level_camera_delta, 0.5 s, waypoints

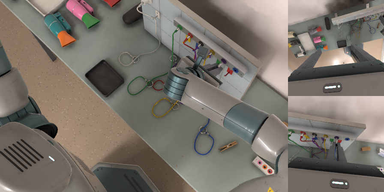R 164 920 453, 50 71 50, 70 0 -71, 8. L -186 629 698, 0 100 0, 63 0 -77, 128. Base. Camera 1185, -7 93 37, 100 7 0

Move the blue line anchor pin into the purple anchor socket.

R507500506500500500515 L500500500 B500500500
